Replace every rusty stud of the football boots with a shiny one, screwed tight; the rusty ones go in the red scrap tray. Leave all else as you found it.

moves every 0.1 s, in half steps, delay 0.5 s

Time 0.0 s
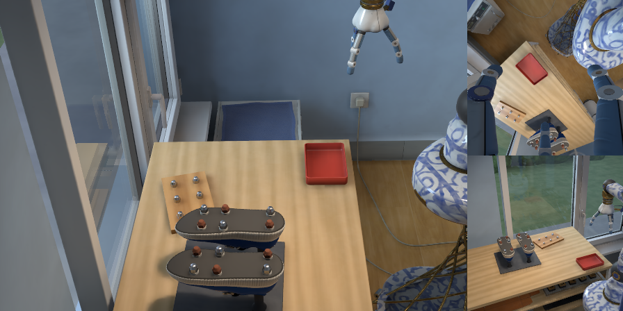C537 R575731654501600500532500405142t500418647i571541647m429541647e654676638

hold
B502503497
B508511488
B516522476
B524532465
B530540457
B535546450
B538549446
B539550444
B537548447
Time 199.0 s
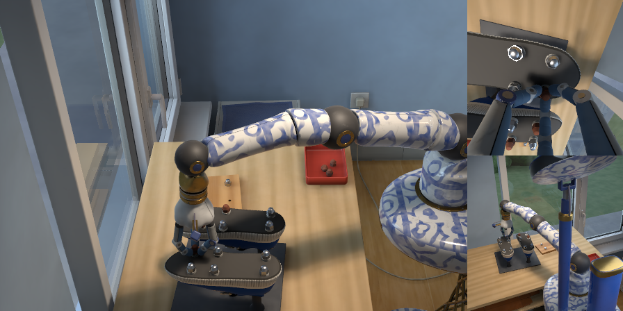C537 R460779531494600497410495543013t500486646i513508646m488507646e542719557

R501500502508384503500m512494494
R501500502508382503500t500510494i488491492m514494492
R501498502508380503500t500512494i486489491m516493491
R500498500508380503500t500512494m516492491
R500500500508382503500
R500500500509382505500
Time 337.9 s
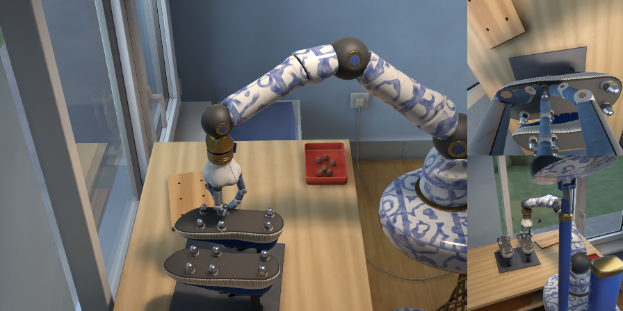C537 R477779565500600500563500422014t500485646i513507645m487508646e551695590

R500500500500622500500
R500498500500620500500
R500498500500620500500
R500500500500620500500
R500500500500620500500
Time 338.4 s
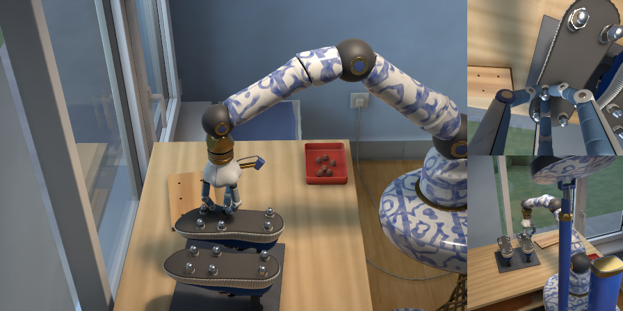C537 R477779565500600500447500415013t500485646i513507645m488508646e553693582

R500500500499622498500
R500500500499620498500
R500500500500622500500
R500500500500620500500
R502500499500620500500
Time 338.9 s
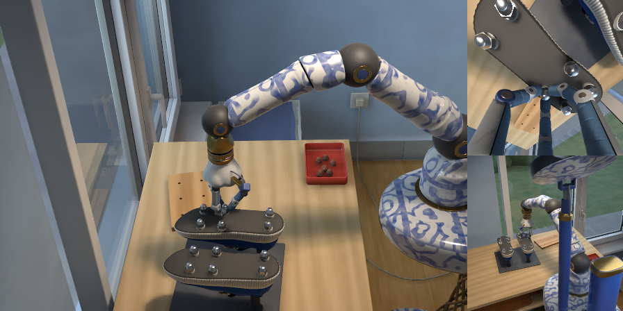C537 R477779565500600500401500511013t500485646i513507645m488508646e554692575

R500500500500620500500t500509495i490494494m512492493
R500500500500620500500t500503499i496498498m504497498
R502500499500622500500t500499500i501500500m499500500
R502500499500622500500t500499500i501501500m499501500
R500500500500604500500t500498500i501501500m498501500
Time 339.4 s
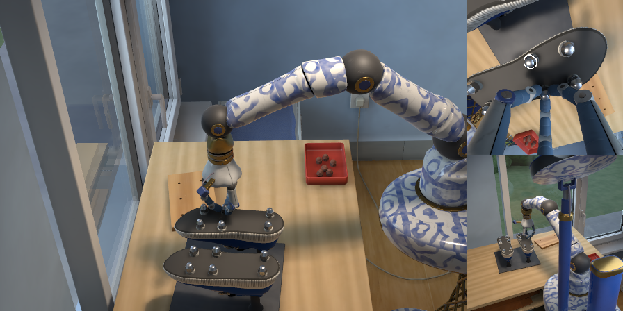C537 R477779565500600500466501594013t500485646i513507645m488508646e555693568

R500498500502526499500t500498500i501501500m498501500
R500494500502440499500t500496500i503502500m496501500
R501492502500398500500i502502500
R501494502500390500500m497501500
R501498502500390500500t500498500i502502500m498501500
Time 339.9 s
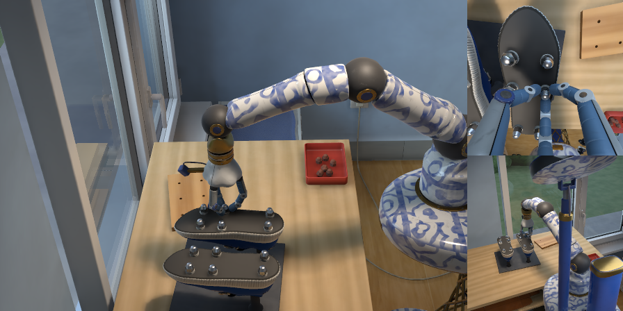C537 R477779565500600499569500572017t500483646i515508645m486509646e555694561

R500498500500392500500i502501501m498501501
R500498500500392500500i502501501
R500498500500390500500t500499501
R498500501500390500500
R500500500500390500500t500499500
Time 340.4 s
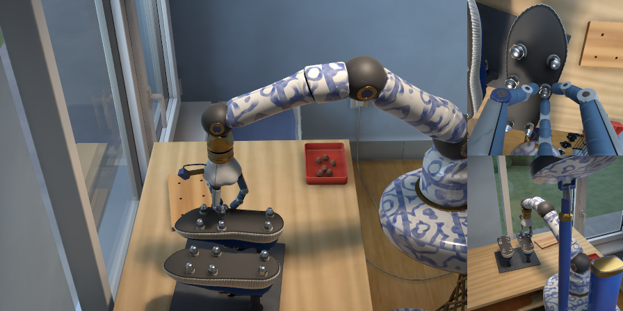C537 R477778565500600500525500597025t500479646i518510646m482510646e555693565

R500500500500390500500
R501500502500390500500
R501500502500390500500
R500502500499390498500
R500504500500390500500
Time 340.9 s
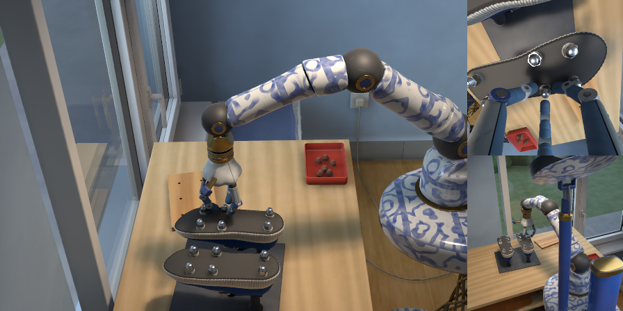C537 R477778565500600500431500573029t500477647i520511646m481511647e555692571

R500506500500392500500t500502500i498499500m503498500
R502504499500392500500t500504500i496498500m505497500
R500502500500398500500t500504500
R500500500500436500500t500504500i496498500m505497499
R501500502500476500500t500504500i496498500
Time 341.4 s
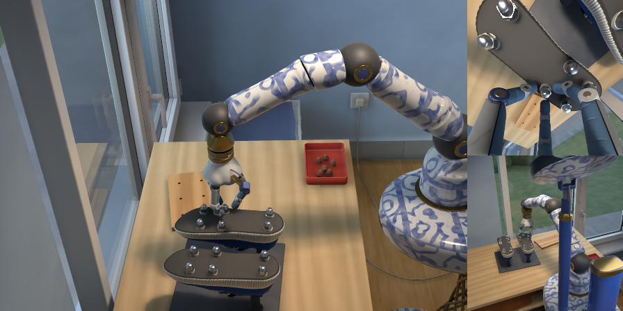C537 R477778566500600500402500479029t500477646i520511646m481511647e554692577

R500500500t500504500
Rt500501500i498499499m503499499
R500500500500508500500t500505497i492495495m509495495
R500500500500546500500t500510494i485491490m517491490
R500500500500586500500
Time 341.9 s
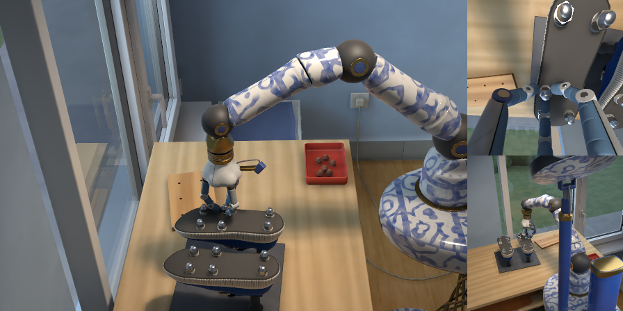C537 R477779565500600500455500411019t500482646i515509647m486508647e553693583

R502498499500604500500t500512494i482491489m518489488
R503498501500608500500t500514492i479490487m521487486
R502498499500608500500t500516491i476488484m523486483
R502498499500610500500t500518490i474487482m525484481
R502498499500608500500
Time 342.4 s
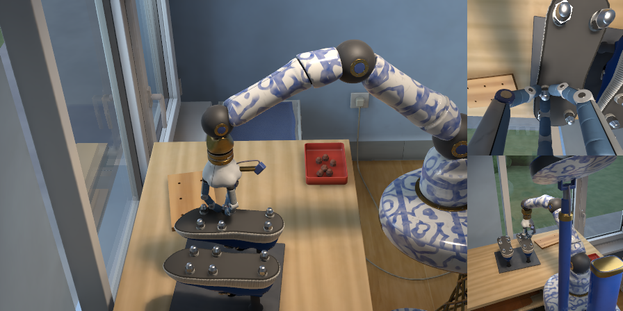C537 R477779565500600500444500417013t500485645i513507645m488507646e553693582

R502498499500608500500
R500498500498606501500
R500498500498606501500
R500498500500608500500
R502498499500608500500
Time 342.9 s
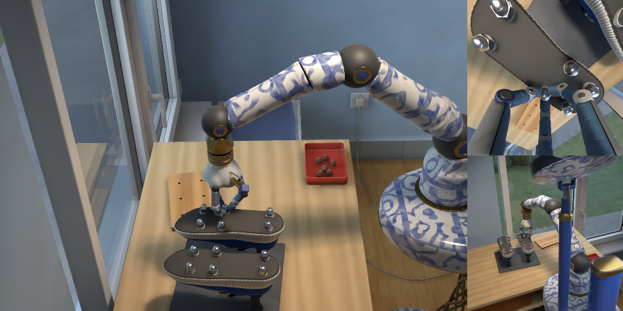C537 R477780566500600500401500512011t500486645i512506645m488507645e554692574

R502498499500608500500
R500498500500608500500
R500498500500608500500
R500498500500604500500
R502498499500582500500
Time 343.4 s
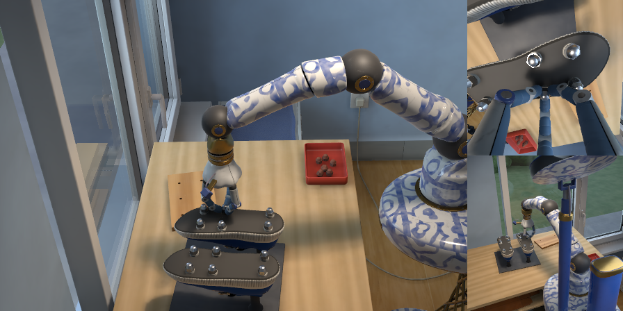C537 R477780566500600500447500585011t500486645i512506645m488506645e554693570

R501498497500560500500
R500498500500552500500t500516491i476490484m522485483
R500498500500548500500t500514492i477493486m519486486
R500498500500548500500t500516491i474492484m521484484
R500498500500548500500t500518490i471491481m523482481
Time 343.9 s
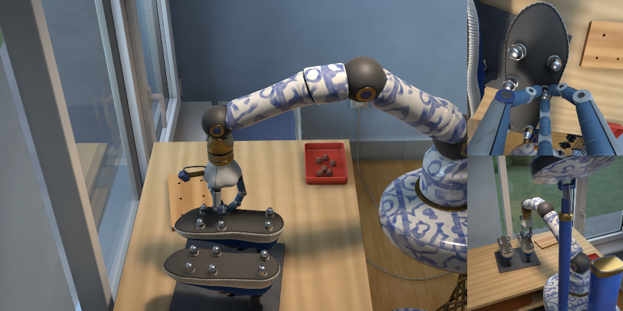C537 R477780566500600500542500591011t500486645i512506645m488507645e555694564

R500498500500548500500m522481481
R500498500500544500500
R500498500500528500500i470493481m521480481
Rm519479482
R500500500500498500500i468496481m518478482
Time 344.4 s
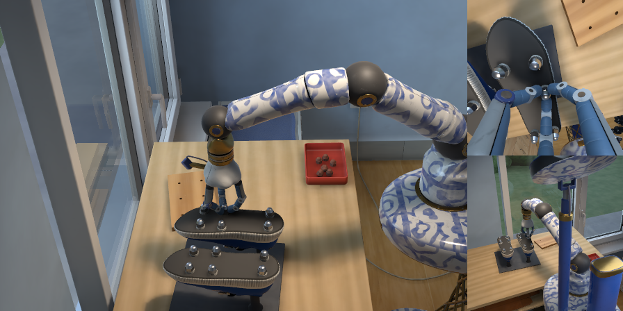C537 R477780565500600500581500559012t500486645i514505645m490508645e555695561

hold
Rt501518490m518477482
Rt501518490i467497481m517476482
hold
Rt501514492i472496484m516481485
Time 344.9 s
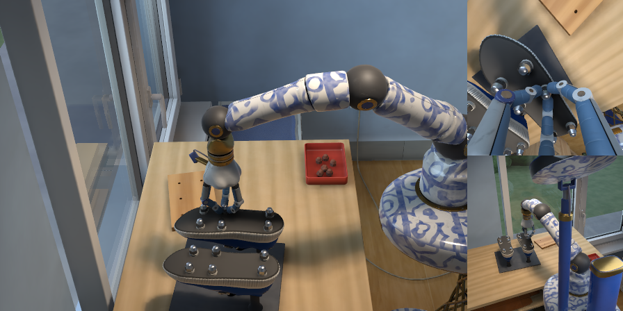C537 R477780565500600500594500533012t500486645i516503645m492510645e555695559

R500500500500492500500t500506498i489498496m506493496
R500500500500482500500t500499500i501500500m500501500
R500498500500484500500t500499500m499501500
Rt500501500i499499500m501500500
R500490500500508500500t500500499i499500499m500499499
R501478502500518500500t500497499i501501499m498501499
R503458501t500493500i503505500m491502500
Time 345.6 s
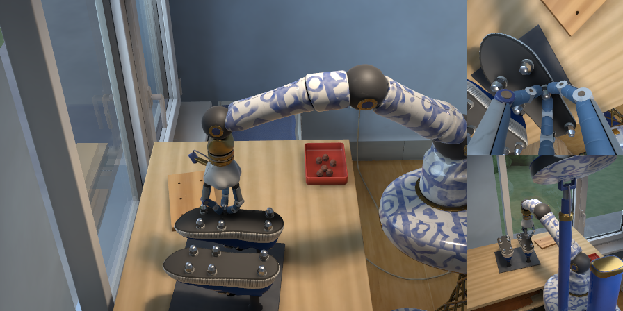C537 R477780565500600500593500537013t500486645i516503645m492510645e555695559

R507442501t500495501i501505500m492501501
R521428503500498500500t500492502i505507501m489502502
R540422506500496500500t500488501i509508501m488504501
R552424507500494500500t500484501i513509501m485507501
R556432507t500483500i515510500m484508500
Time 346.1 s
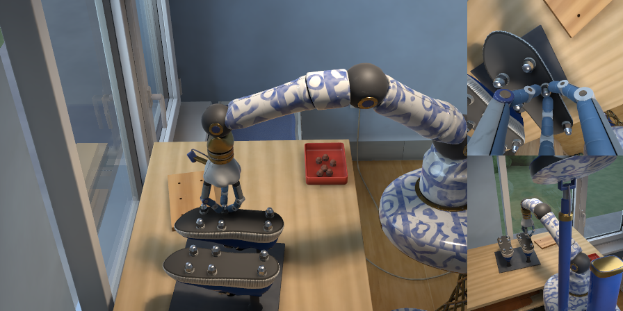C537 R477777565500600500592500538016t500484645i518504645m491511645e556695559

R549444506501496497500t500489500
R540456506501494497500
R529470504501494497500
R517482503500496500500m499501500
R507492501500498500500
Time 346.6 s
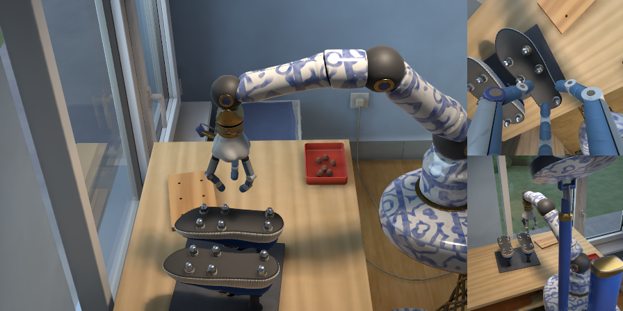C537 R486757566499600500592501540050t500465647i529516647m472517647e569682562

hold
R500500500
hold
hold
hold
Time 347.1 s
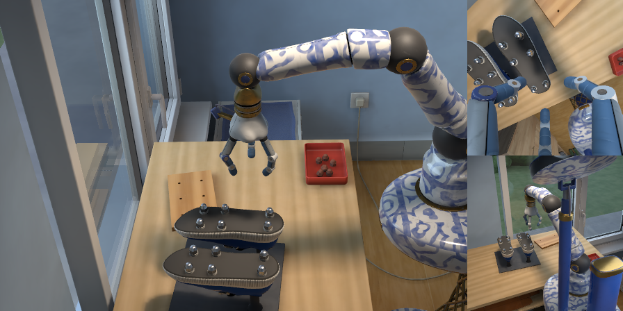C537 R495749567499600500590501543069t500457647i537521646m463521646e576677564

hold
hold
hold
hold
hold
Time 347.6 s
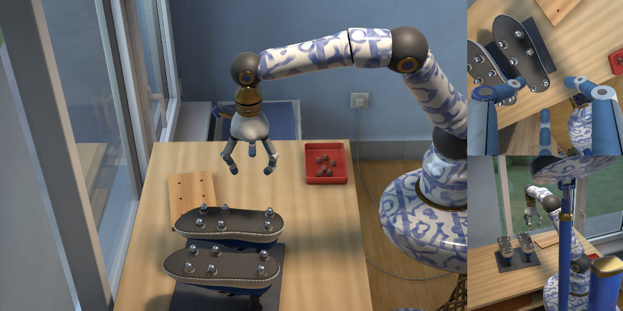C537 R495749568500600500590500543069t500457647i537521646m463521646e575677564

hold
hold
hold
hold
hold
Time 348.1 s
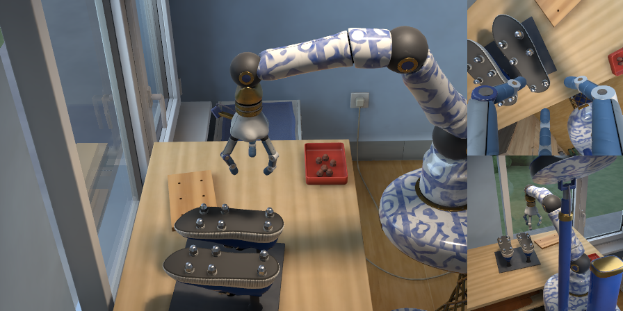C537 R495749567500600500590500543069t500457647i537521646m463521646e575677564

done
